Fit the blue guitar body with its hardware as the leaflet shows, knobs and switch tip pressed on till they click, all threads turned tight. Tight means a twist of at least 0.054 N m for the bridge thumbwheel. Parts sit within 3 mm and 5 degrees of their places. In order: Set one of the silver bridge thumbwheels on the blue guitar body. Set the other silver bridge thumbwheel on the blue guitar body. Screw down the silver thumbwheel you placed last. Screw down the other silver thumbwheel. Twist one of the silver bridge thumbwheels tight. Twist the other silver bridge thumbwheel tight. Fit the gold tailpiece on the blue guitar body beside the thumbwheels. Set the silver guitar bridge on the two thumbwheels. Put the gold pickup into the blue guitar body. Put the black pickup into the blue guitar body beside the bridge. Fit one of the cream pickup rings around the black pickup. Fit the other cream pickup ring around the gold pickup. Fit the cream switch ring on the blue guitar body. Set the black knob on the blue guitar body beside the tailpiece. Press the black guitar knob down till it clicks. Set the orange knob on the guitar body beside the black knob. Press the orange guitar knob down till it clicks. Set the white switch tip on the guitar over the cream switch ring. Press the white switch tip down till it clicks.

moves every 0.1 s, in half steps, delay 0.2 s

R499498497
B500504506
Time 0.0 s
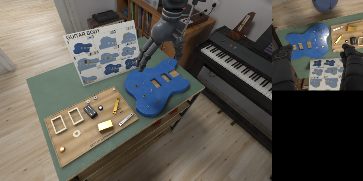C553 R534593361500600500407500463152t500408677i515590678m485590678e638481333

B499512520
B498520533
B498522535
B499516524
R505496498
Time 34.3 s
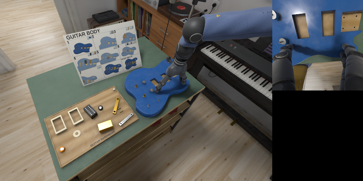C553 R562654378500600501589500545152t500408677i515591678m485591678e661531352

hold
hold
hold
R480496495
R462498495e463492513
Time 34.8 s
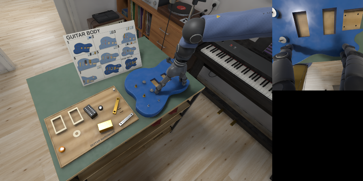C553 R562654378500600500589500545152t500408677i515591678m485591678e661531352

R459498494
R464498496
R470500508t500499499
R476500518
R486498524
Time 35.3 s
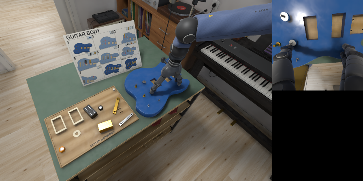C553 R554654377500600500589500546152t500407677i515591678m485591678e654530354

R496498527
R508498526t500504502
R517498521
R524498525t500505502
R531498523t500505502
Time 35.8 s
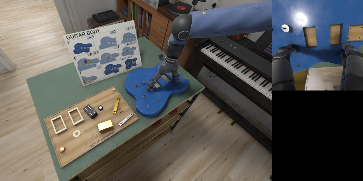C553 R553654384500600499589501545152t500405675i515591678m485591678e650530355

R539498501
R541496473t500499500e543502483
R526494450
R504496444
R479498459
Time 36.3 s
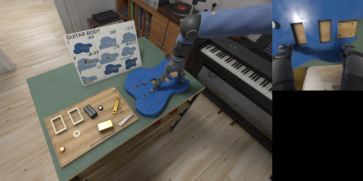C553 R562655384500600500589500545152t500409677i515591678m485591678e658531353

R462498482
R459498494
R466498497
R470500508t500498499
R474500517e469496510
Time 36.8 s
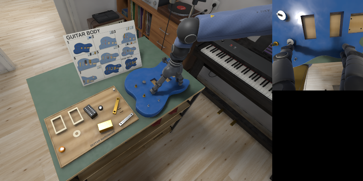C553 R555654377500600500589500546152t500408677i515591678m485591678e654530354

R484500525t500501500
R496498527
R509498524t500503501
R518498522
R526498525t500505502
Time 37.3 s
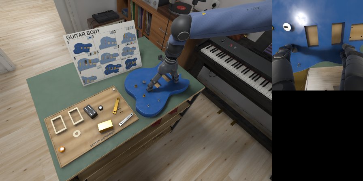C553 R552654383500600500589501546152t500405675i515591678m485591678e650530355

R531498523
R538496500
R541496473t500499500
R528496451e535502486
R505496443
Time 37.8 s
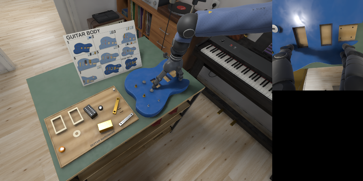C553 R561655385500600500589500545152t500409677i515591678m485591678e658531353

R477496460
R462498482
R459500494
R466498497
R470500508
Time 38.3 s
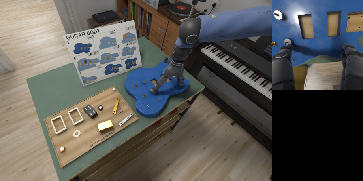C553 R557654377500600500589500546152t500409677i515591678m485591678e655530353

R476500518
R486500524
R496498527e487500505
R508498526t500504502e497498501
R517496521
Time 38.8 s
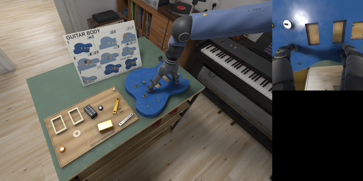C553 R552655382500600499589501546152t500405675i515591678m485591678e650530355

R526498524t500505502
R531498523t500505502
R539498501t500504501
R541496473t500499500
R528496451
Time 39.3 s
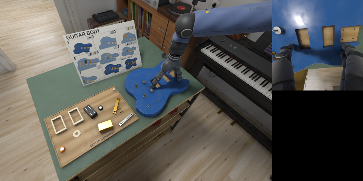C553 R559655387500600500589500545152t500410677i515591678m485591678e655531354

R504496444t500498499
R477498460e485494504
R460498481
R459498494
R466498497
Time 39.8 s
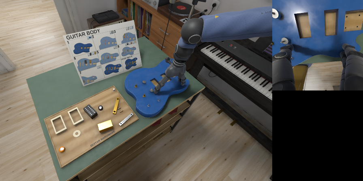C553 R560655378500600500589500545152t500408677i515591678m485591678e659531352

R472498509
R476500518t500499500
R486500524
R496498527
R508496526t500503502
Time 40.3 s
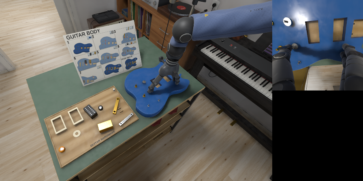C553 R552655380500600499589501546152t500405675i515591678m485591678e650530355

R517498521t500504502
R524498525t500505503
R531498523t500506502
R539498501e532502489
R541496473t500500499
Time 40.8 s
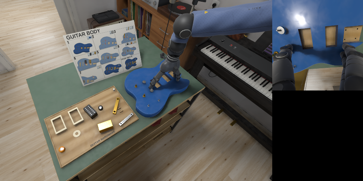C553 R557655388500600500589500545152t500409678i515591678m485591678e653531355

R526494450t500498499
R507496443
R479498461
R460498481
R457498493
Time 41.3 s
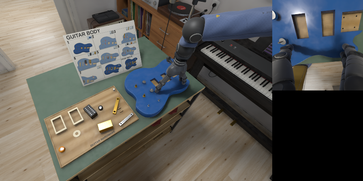C553 R561655378500600501589500545152t500408677i515591678m485591678e659531352

R466498497t500499500e466494511
R472500509t500497499
R474502519t500496499
R484502525
R496500527t500501500
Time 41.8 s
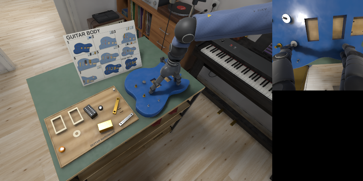C553 R552654379499600499589501546152t500406676i515591678m485591678e651529355

R509496524t500503501
R519496520t500504501
R526496524
R531498523t500505502
R537498502
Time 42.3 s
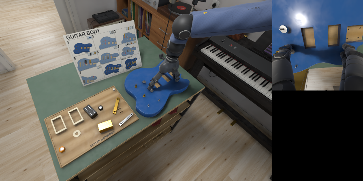C553 R555655386500600500589501545152t500407676i515591678m485591678e652530355

R541496475t500501501e543506485
R528496451t500499500e534498485
R509496444e519500492
R496498461
R496498485
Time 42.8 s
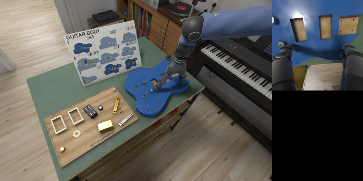C553 R563655380500600500589500545152t500408677i515591678m485591678e660530351

hold
hold
R499482497
R495466502
R479456521
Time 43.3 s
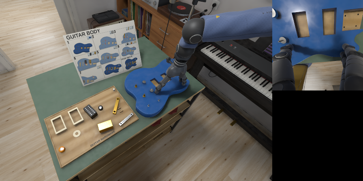C553 R562654378500600500589500545152t500408677i515591678m485591678e660530351

R464458543
R457476555
R457498553e447496519
R470508536
R482506520
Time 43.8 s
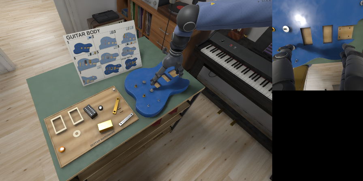C553 R554647389500600499589500545152t500408677i515591678m485591678e650526354

R492502507
R497498501
hold
hold
hold
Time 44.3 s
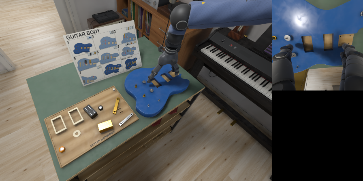C553 R552648392500600500589500545152t500408677i515591678m485591678e647527355

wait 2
R498508499
R497518501
R497524501
R496522498
R480512495
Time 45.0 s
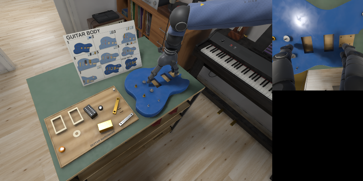C553 R551651393500600500589500545152t500408677i515591678m485591678e646529356

R464502492
R460496492
R464496496
R470498508t500498499
R476500518e470500508
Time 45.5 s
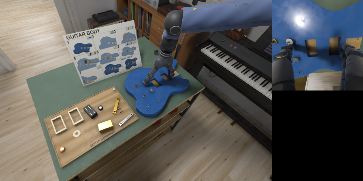C553 R546654392500600500589500546152t500410677i515591678m485591678e642529358

R484498524
R494496526
R509498524t500503501
R518498522
R525496523
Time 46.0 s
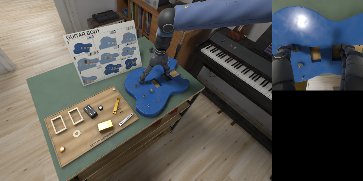C553 R541654398500600500589500545152t500406676i515591678m485591678e636529359

R532496522t500504502
R538498500
R541496473t500500501
R528496451t500499500e536498488
R504496444
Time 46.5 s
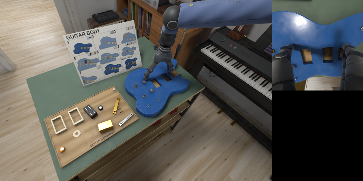C553 R548654402500600500589500545152t500409677i515591678m485591678e640530358

R478498458
R460498481
R459498494
R466498497t500499499
R472500509
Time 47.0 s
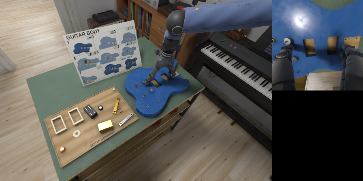C553 R546654392500600500589500546152t500409677i515591678m485591678e641529358

R477500516
R484498524
R494496526
R508496526t500503501
R518498522
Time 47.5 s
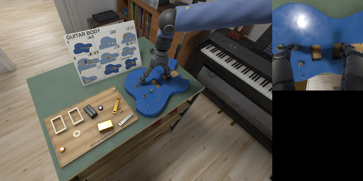C553 R540654396500600500589500546152t500406676i515591678m485591678e635529359

R526498524t500503502
R532498522t500504502e512500497
R538498500
R541496475t500500499
R527496451
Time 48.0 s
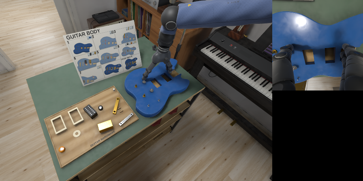C553 R546654402500600500589500545152t500409677i515591678m485591678e638530359

R505496443
R479496459t500499500
R460498481
R459500494
R466498497
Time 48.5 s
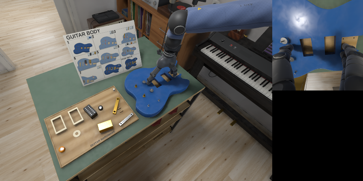C553 R550654393500600500589500545152t500409676i515591678m485591678e645529357

R472500507
R477500516
R484498524e475498506
R493496528
R508496526
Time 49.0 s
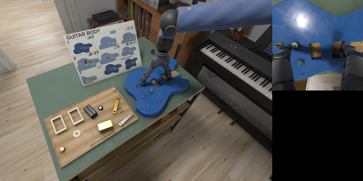C553 R541654394500600499589501546152t500406676i515591678m485591678e637530359

R518498522t500503502
R526498524
R531498523t500505502
R539496501
R541494473t500500499
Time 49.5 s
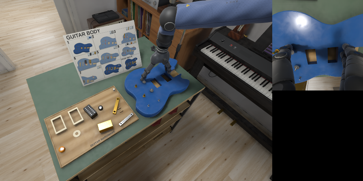C553 R544654401500600500589500545152t500406676i515591678m485591678e637529359

R527496451t500498499
R504498444
R478498458e488498503
R461498479e467496509
R459498494
